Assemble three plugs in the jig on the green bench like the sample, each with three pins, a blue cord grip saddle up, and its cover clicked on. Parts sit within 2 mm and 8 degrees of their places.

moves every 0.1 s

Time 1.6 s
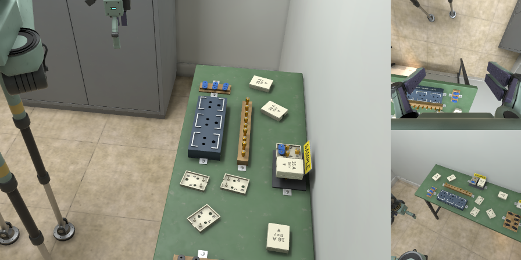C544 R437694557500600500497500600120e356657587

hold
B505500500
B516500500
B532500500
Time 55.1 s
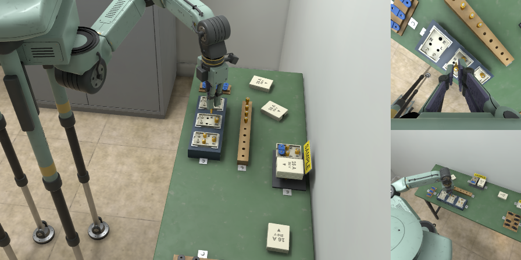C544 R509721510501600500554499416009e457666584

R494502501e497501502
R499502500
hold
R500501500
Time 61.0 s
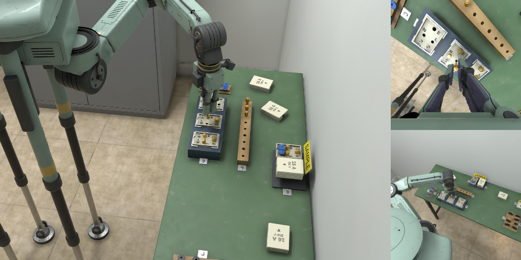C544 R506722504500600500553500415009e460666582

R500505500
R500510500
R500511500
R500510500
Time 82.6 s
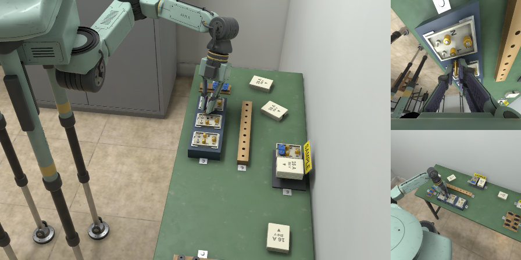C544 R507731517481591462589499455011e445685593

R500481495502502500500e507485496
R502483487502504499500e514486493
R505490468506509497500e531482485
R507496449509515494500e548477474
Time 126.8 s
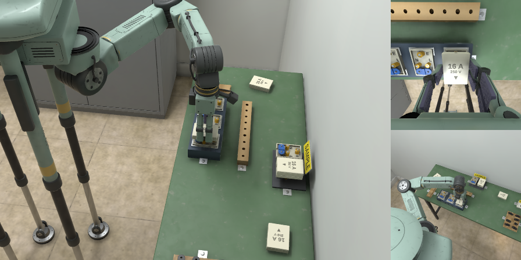C544 R505727486500600500486500401053e479679572

R500501500
hold
hold
hold
R501503500498500502500
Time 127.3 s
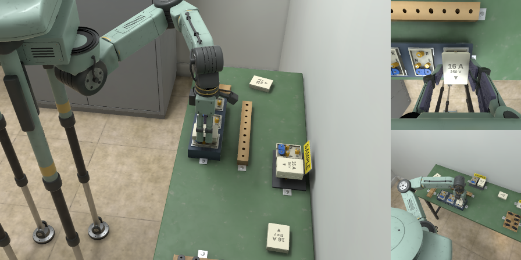C544 R505728486500600500486500401053e479679572

R501505500495501504500
R500506500496501504500
R500505500498500502500
R500505500
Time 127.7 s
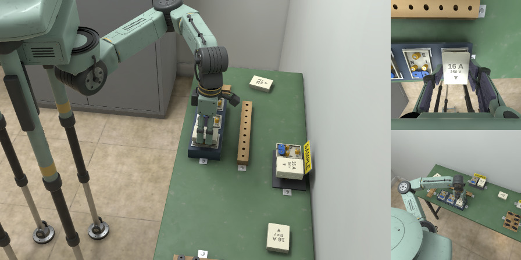C544 R505730486495600495486494401053e478683573

R501504500
R502502501
R503501502
R501501501503500497500
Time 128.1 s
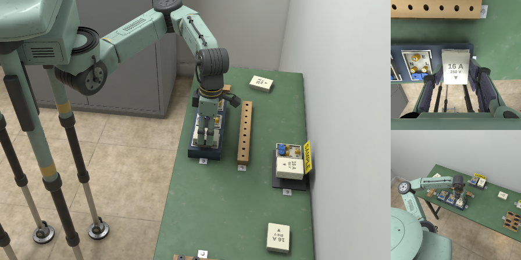C544 R506731486495600495486494401053e478684573

R499502500505500495500
R499503499504500496500
hold
R499502500
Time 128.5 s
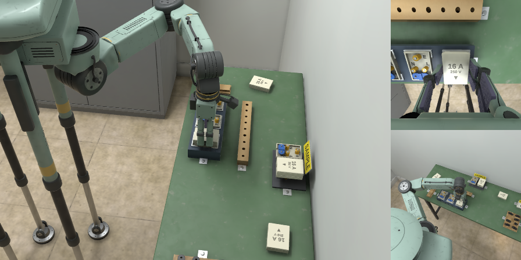C544 R505732486500600500486500401053e479682572

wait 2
R500502500
hold
R500504500
R500507500
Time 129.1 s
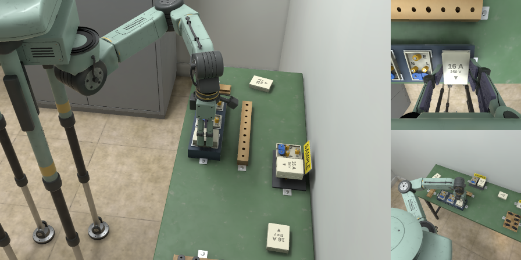C544 R505732486501600500486500401053e479682572

R500509500
R500510500
R500511500
hold
R500510500
hold
R500509500
R500505500
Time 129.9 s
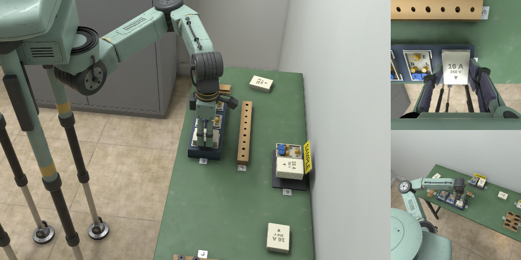C544 R505732486501600500486500401053e479682572

R500502500500500501510e499497501
R500501500500500501506
hold
hold
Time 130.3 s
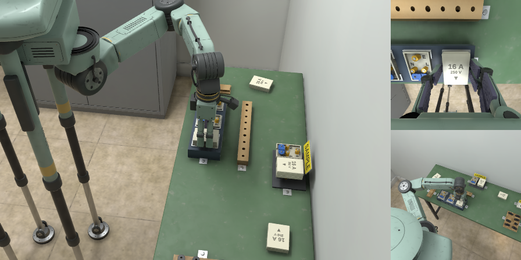C544 R505732486500600500486500401059e479682572

R500498500
R500493500
R500487499500500500505
R503486494500497499500
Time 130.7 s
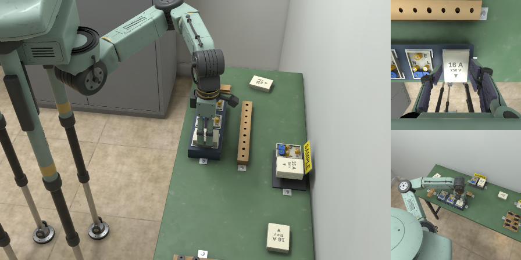C544 R505729486500600500486500401060e479680572

R508489486500492500500
R517494470500483500500
R525498455500475500500e531485459
R529500448500472500500e532484451
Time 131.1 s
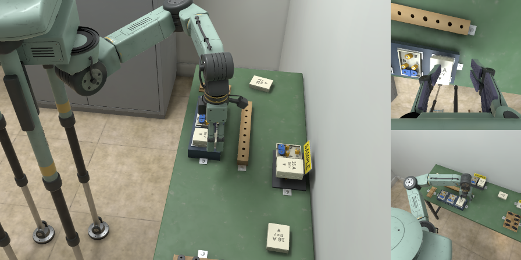C544 R512726474500600500509500400064e488675560

R531500445500470500500e531487445
R531500444500469499500e527491444
R531500444500469499500e523494443
R532500444500469499500e519496442
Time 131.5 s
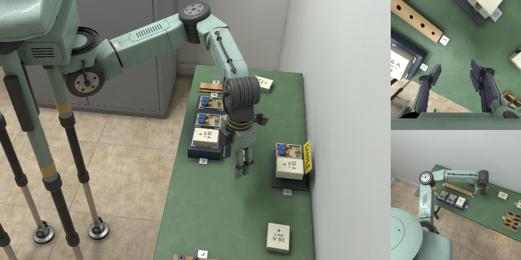C544 R525726449499600501553501415064e500671535

R531501445499469499500e514497443
R531501445499469499500e510499441
R531501446500470499500e506502438
R531504446500470498500e502506436
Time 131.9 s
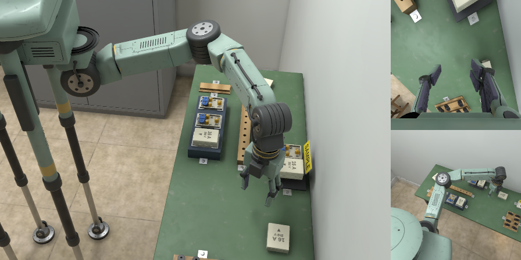C544 R538726425498600501585502447064e504671508

R528510450500472498500e498510439
R522518461499478499500e496512452
R517524472499484499500
R510520485500491498500
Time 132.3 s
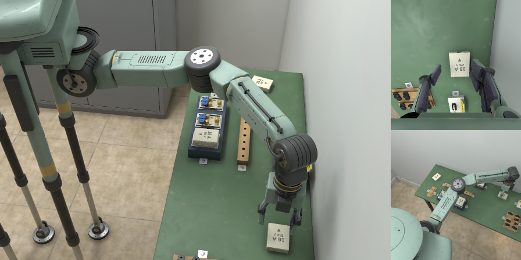C544 R548733408499600500598501479064e503676486

R504512494
R502506499499499499500
R501503501
hold
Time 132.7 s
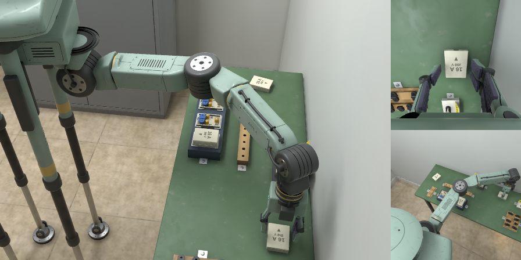C544 R549736406500600500598500482064e503678484

hold
hold
R500508500
R501514500
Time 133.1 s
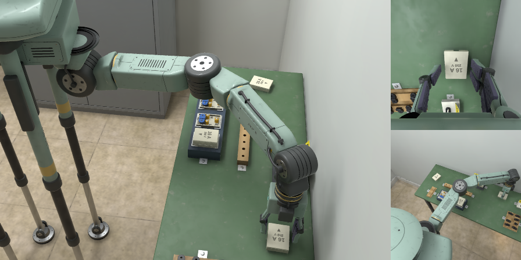C544 R549739406500600500598500482064e503679484

R501516500
R500512500
hold
hold
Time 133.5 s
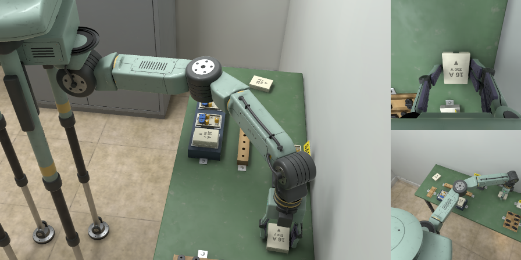C544 R549743406500600500598500482064e503681485

hold
R500500500500501500480
hold
hold
hold
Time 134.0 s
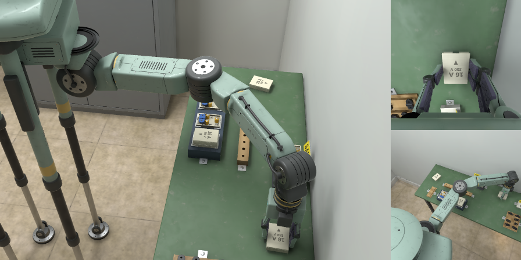C544 R549743406500600500598500481054e503681485

hold
hold
hold
hold
R499494503500498500500
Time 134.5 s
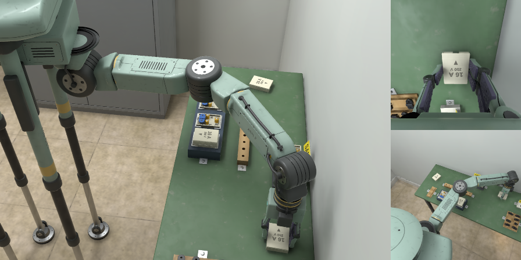C544 R549743406500600500598500481053e503681485

R497484509500496500500
R490470525500489500500e503478532
R482462541500481500500e502470551
R478466554500475501500e499472563
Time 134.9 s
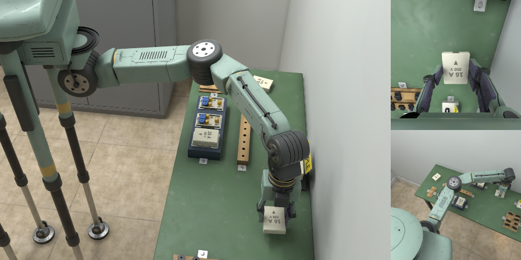C544 R545731417501600500600499497053e504673498

R476477559500473502500e495478565
R475490559500472502500e490483564
R475497559501472501500e485486563
R474500561501472501500e481488561
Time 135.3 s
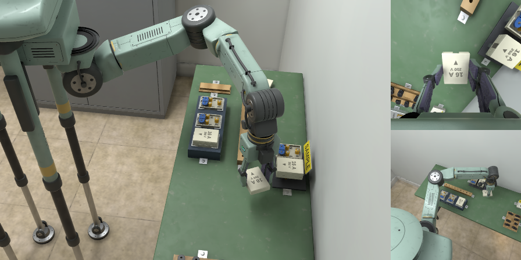C544 R535725442501600500593499538053e501665527

R475500559500472502500e479498560
R474500560500471502500e476505560
R475500560500472501500
R475500561501472501500
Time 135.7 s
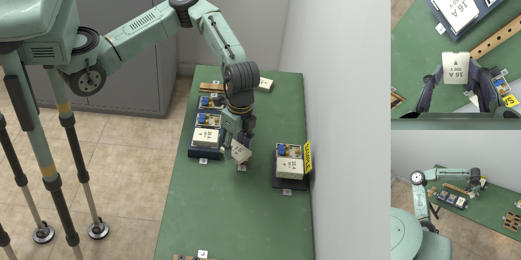C544 R524725468501600499569500572053e490664553

R475500560501472501500e459493549
R475500560500472501500e453491546
R476500558500473501500e450493543
R479500551500476501500e454496534
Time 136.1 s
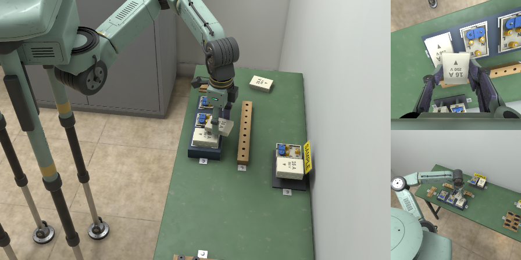C544 R513725494501600499534500594053e470661574

R482501541501480501500e461497526
R489503526501487501500e475498515
R494505514500494501500
R498506505500498501500
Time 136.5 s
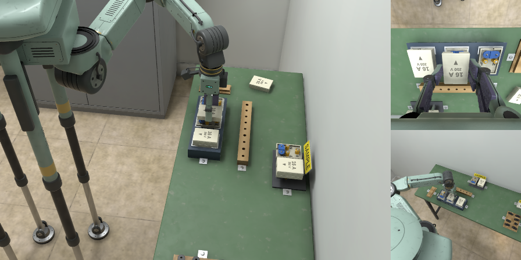C544 R508727506500600500515500599053e458661582

hold
R501501500
hold
hold
hold
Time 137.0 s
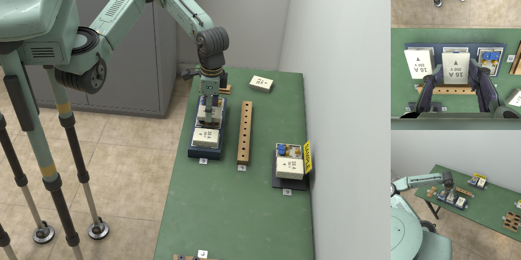C544 R508727507500600500514500599053e458662582

R498503500503499501500e506502497
R497506501505499502500e512505494
R499506501505500502500e512507496
R500505500503500502500e509508498
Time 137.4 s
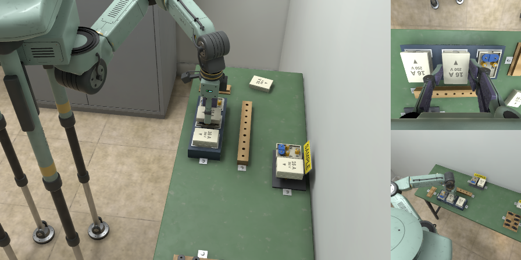C544 R508729507497600505513495599053e462663580

R500505500e505506499
R500504500e502504500
R501502498
R502501497499500499500
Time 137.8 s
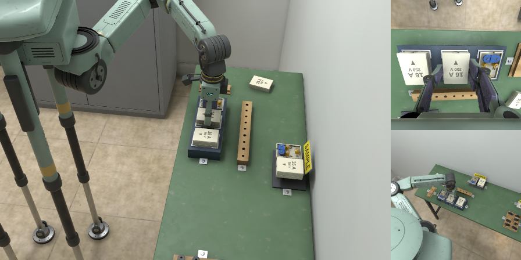C544 R508731507496600506513494599053e463665580

R502501498496500498500
R500502501494500497500
R499503502495500497500
hold
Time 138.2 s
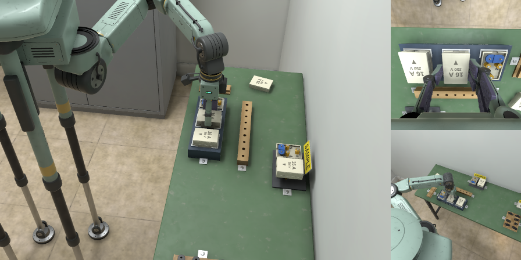C544 R508732507500600500513500599053e460669583

R500502500
hold
hold
hold
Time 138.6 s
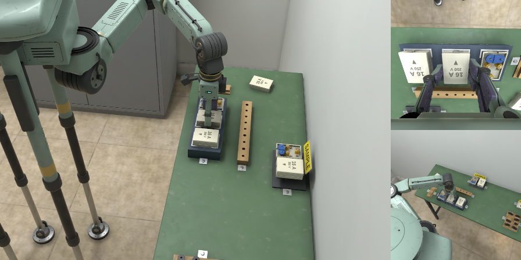C544 R508732507500600500513500599053e460669583

hold
hold
hold
hold
